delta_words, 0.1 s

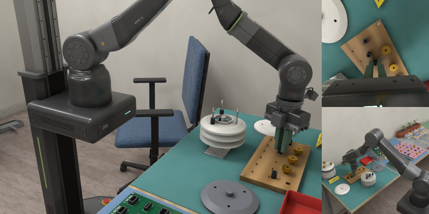R 347 442 755, 0 100 0, 52 0 -85, 12. Base. Camera 480, 0 39 92, 100 0 0

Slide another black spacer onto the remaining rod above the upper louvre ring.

R up 18 tipaway 0 close 3 B500500500
